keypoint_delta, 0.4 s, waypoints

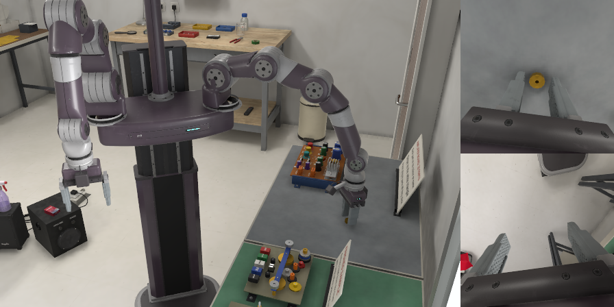R -401 693 1012, 0 100 0, 97 0 26, 94. L 392 912 1227, 0 100 0, -18 0 98, 40. Base. Camera 938, -1 47 88, 100 1 0

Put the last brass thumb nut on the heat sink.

R500500500500500500500500500 L500505500501501500501501500 B500500500
